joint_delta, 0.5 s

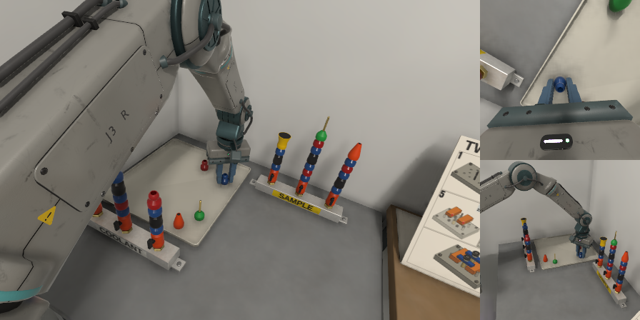R joints 0 60 -3 75 3 45 -35, 682 -21 841, 0 -1 -100, -52 85 -1, 24. Torso joints 580. Base. Camera 133 -151 1335, 79 14 -60, 27 -95 14

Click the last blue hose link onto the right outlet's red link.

R491399499605496497506476 B500500500
